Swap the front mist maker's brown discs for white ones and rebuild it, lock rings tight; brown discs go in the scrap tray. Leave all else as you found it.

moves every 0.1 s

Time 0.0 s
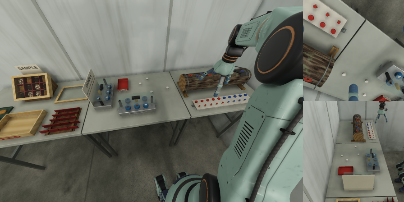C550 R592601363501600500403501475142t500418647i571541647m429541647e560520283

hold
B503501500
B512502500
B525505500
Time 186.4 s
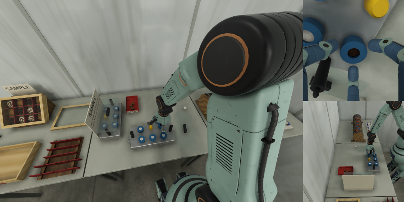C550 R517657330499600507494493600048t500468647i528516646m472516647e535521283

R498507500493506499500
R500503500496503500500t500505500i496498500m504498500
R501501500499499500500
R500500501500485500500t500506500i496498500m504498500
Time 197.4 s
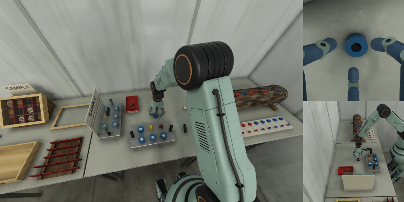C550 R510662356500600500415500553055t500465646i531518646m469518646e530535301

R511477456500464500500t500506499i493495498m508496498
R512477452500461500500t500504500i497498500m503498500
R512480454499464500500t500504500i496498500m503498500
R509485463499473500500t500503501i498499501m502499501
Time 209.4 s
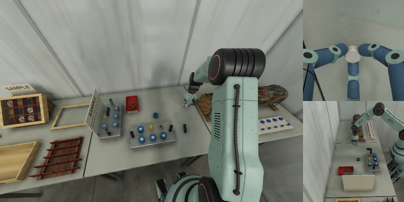C550 R568663374500600499407500536019t500481646i514508646m485509646e557542311

R467489472501492499500
R461488465500489500500
R457487462500487500500
R457487462500486500500
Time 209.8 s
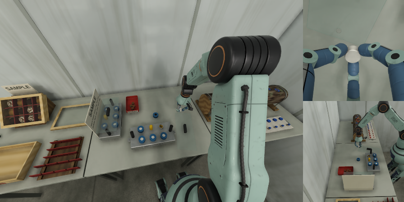C550 R552658360500600501402500521019t500481646i514508646m485509646e549531301

R456486461499486500500
R456487461499485500500
R456487461499486501500
R457488462499487501500
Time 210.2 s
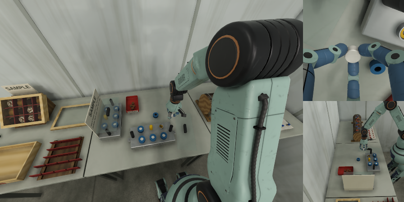C550 R532652343501600501400501500019t500481646i514508646m485509646e541523288

R459491464499489500500
R464496469499491500500
R477505481499494501500
R490511492
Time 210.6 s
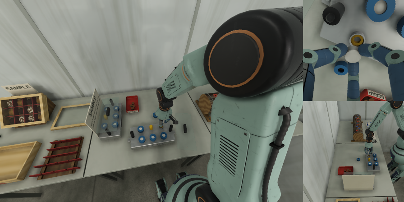C550 R518651331501600500401501486019t500481646i514508646m485509646e537519281

R496509498
R499503499
hold
hold
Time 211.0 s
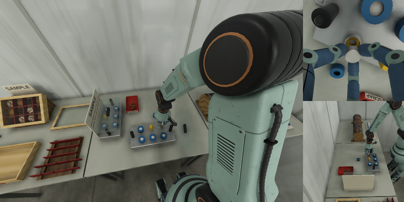C550 R517653330500600500401500486019t500481646i514508646m485509646e536520282

R500507500
R500514499
R500513500
R500509500
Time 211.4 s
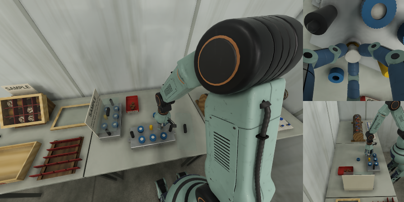C550 R517657329500600499401500486019t500481646i514508646m485509646e535522285

R500507500
R500507500
R500504500
hold
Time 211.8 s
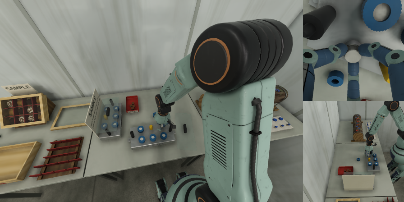C550 R516660330500600500401500486019t500481646i514508646m485509646e534523287

hold
Rt500505498i493497497m506496498
Rt500502499i498499499m502499499
Rt500499500i501500500m499501500
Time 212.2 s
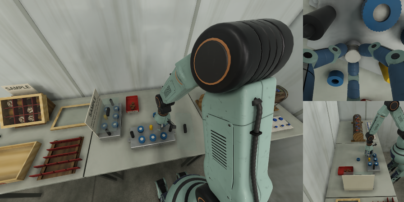C550 R516660329500600500401500486020t500481646i515509646m484509646e534523287

Rt500497500i503501500m497502500
Rt500495500i504502500m496502500
hold
Rt500498500i504502500
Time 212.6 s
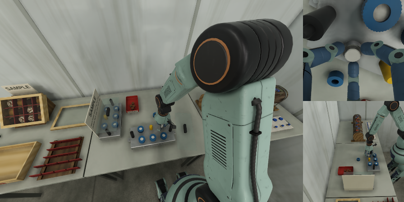C550 R517660329500600500401500486029t500476646i518510646m481511646e534523287

Rt500499500i503502500m498501500
R500499500
R500491501
R499483505500502500500t500494500i506504500m494504500
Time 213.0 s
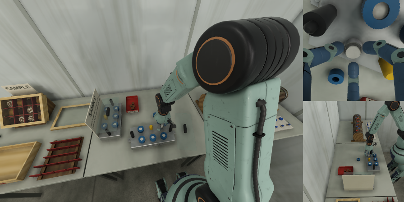C550 R516657330500600500401500486032t500476646i521512646m479512646e534522286

R495488519500507500500t500490500i509505500m491505500
R490498535500514500500i508505500
R487508549500520500500
R485513554500524500500
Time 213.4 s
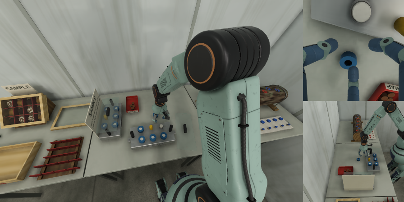C550 R512657347500600500401500510051t500466646i529517646m471516646e533527292

R487513546500520500500
R491510533501513500500
R495505517501506500500
hold
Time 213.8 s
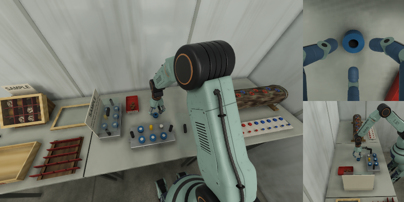C550 R509661359500600500404500527052t500466646i530517646m471517646e529536302

R500500500
hold
R500502500i499500500
R500512500t500505499i493496498m506497499
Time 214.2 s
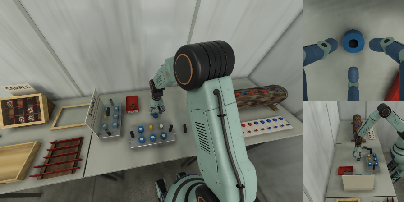C550 R509662359500600500404500527052t500466646i529517646m471517646e529536302

R500523500t500501500i499500500m500500501
R500524500t500508498i491494497m509495497
R500518500t500499501i502501501m499501501
R500511500
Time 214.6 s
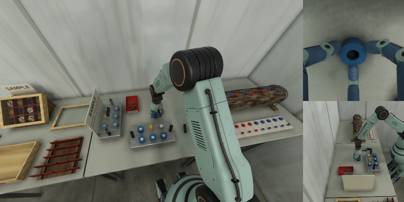C550 R509671359500600500404500526042t500470646i525514645m475514645e528541306

Ri505503502m496503502
hold
R500500500t500505500i496498500m504497500
hold
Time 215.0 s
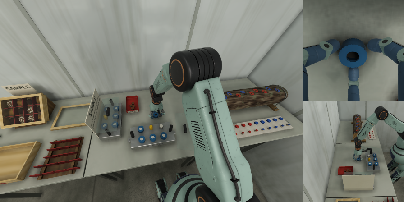C550 R509671359500600500404500526045t500470647i527515647m474515647e528541307

Rt500506500
Rt500502499m503499499
Rt500509497i489494496m511494496
Rt500516493i481489490m520489490
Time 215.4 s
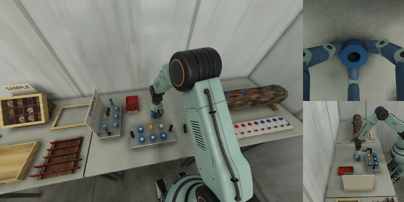C550 R509671359500600500404500526037t500474646i523514646m477513646e528541307

R500498500t500519492i477486488m523486488
R500491500t500517492i478487488m522487488
R500483500i479488489
R500480500t500516493m521488489
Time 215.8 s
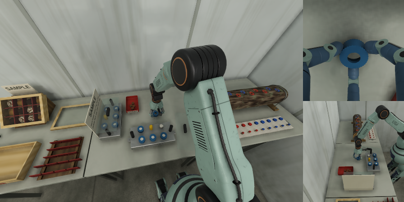C550 R509666359500600500404500526035t500475646i523513646m478513646e528539305

R500481500t500517493i478488489m522487489
R500489500
R500496500m523487488
hold
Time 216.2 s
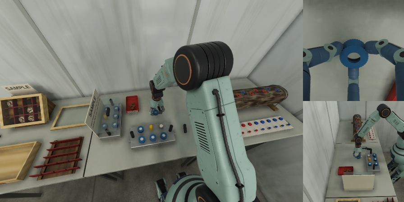C550 R509662359500600500404500526035t500475646i523513646m478513646e529536302

hold
R503494489500503500500
R506487478500508500500
R509480467500514500500
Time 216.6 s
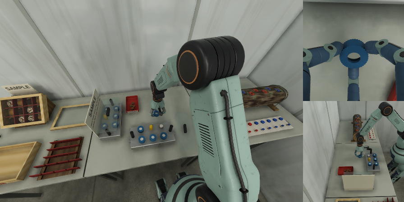C550 R511658352500600500406500535035t500475646i523513646m478513646e530532298

R512476459500518500500
R513475456500519499500
R512476458499519499500
R509480466499514500500
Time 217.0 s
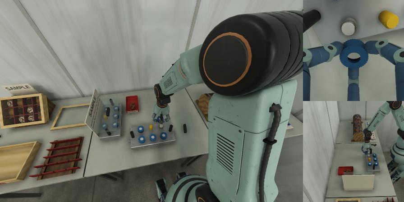C550 R515649336500600501418500557035t500475646i523513646m478513646e536520283

R506486477499509500500
R503494489
R501498497
hold
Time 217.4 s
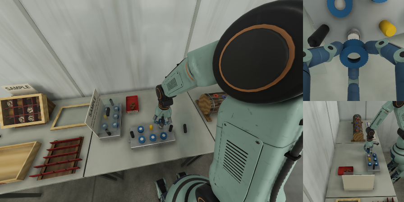C550 R517645330500600500422500563035t500475646i523513646m478513646e538517276

hold
R500512500t500516493i478488489m521488489
R501523500t500515494i479489490
R501525501
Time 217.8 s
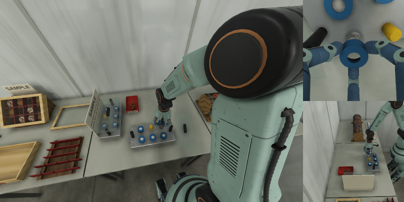C550 R517651330500600500422500563035t500475646i523513646m478513646e537519280

R500522501i480489490m520489490
R500518500
R500514500
R500508500t500514494i480490491
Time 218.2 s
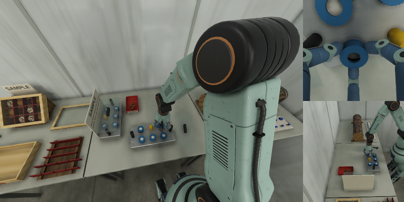C550 R517659330500600500422500563036t500475646i523513646m478513646e534522286

R500504500500504500500i481490491m519489490
R500502500500525500500t500513495m518490492
R500502501500548500500i482491492
R500501501500558499500
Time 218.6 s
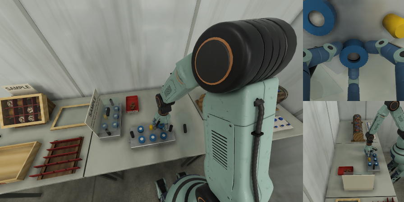C550 R517659330500600500459500591036t500474646i523513646m478513646e534523287

R500501501500558499500t500510496i486494494m513492494
R500502501500549500500t500504499i495498499m505497499
R500501501501537500500t500499500i501501500m499501500
R501498500505519499500t500497500i503502500m497502500
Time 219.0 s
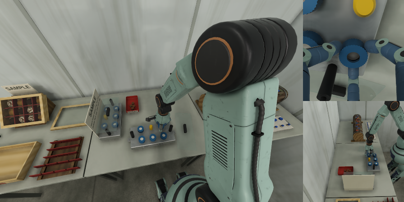C550 R517659330500600500519500598038t500473646i524513646m477513646e534523287

R501495500510503498500m497502500
R501494502511498497500
R499494504510499498500
R491495510506500499500
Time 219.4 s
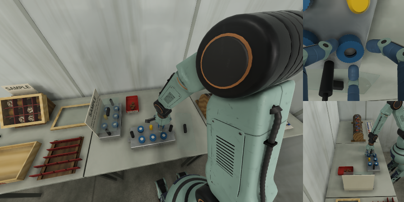C550 R517657331503599516521484596046t500466647i526514646m475515646e534520282

R485496516
R488498523501500500500t500507498
R497498526t500510497
R509499523t500512497
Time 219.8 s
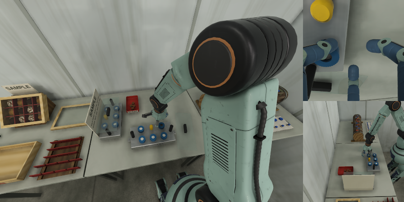C550 R513656341503598517521482596045t500468646i526514646m475515646e533522284

R519500517t500509497
R524500506
R524499497t500499500m499501500
R519500488t500495502i501501501
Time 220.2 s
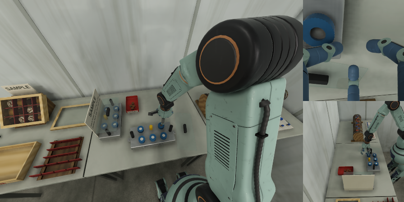C550 R522656342503598517521482596041t500474644i526514646m474515646e536522286

R512500481t500494502m498501500
R502501478
R492501477t500493502
R482501484t500491503
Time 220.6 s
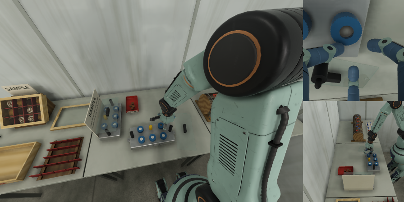C550 R523656333504598517520483596042t500475644i527515647m473516646e536519281

R474501493t500488504
R473502505t500491503
R477504515t500494502
R487503522t500499501
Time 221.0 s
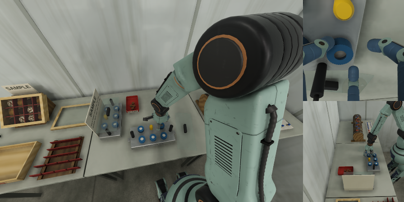C550 R514656335504599517521483596053t500459648i527515647m473516646e533520282

R496500524t500504500
R507500523t500508499
R517501519t500512498
R526501508t500513498
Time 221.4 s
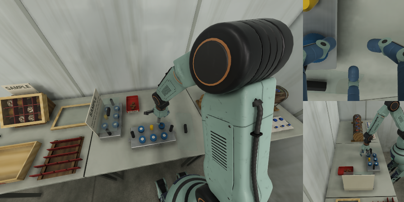C550 R515656344503598518523482596051t500463648i527515647m473516646e534523286

R531501495t500509498
R522500486t500503499
R511500481t500501500
R501500479t500498500
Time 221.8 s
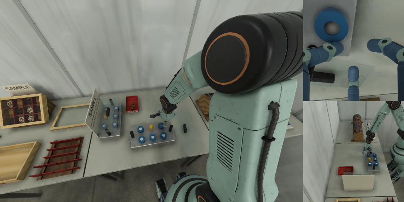C550 R525656338503598517521482596042t500476645i527515647m473516646e537521284

R492501479t500494501
R482500484t500491502
R475501491t500487504
R479502500t500489503
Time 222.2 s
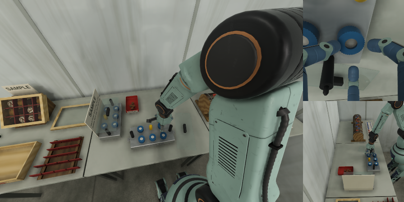C550 R519656332504598517520483596046t500470645i527515647m473516646e535519281

Rt500493502
Rt500495502
hold
R498500501t500502501
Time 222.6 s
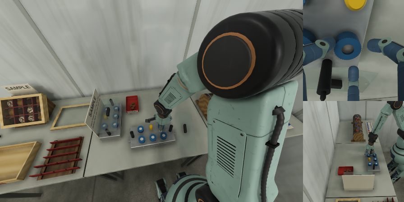C550 R517656332503598517521483596051t500462648i527515647m473516646e534520281

R491500506t500504500
R485500513t500505499
R488500520t500507499
R496500525t500509498
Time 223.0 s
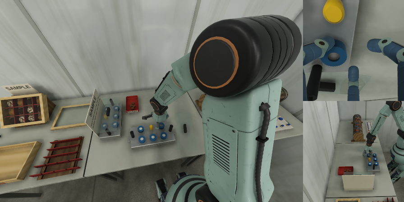C550 R513656337504598517521483596053t500460648i527515647m473516646e532521284

R508500523t500511498
R519500518t500512497
R526500507
R526499497
